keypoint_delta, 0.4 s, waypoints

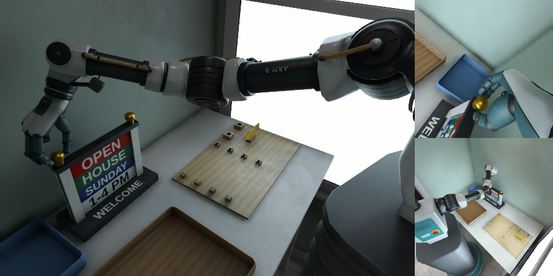R -341 439 530, 0 100 0, -52 0 -85, 34, tips 15 22 124, 24 71 125, 6 72 125, -10 41 66, -21 39 59. Base. Camera 698, 2 58 81, 100 -3 0

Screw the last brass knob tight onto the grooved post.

R500500501505500480495501521t500507500i500494500m500494500r500500499l501500500 B500500500
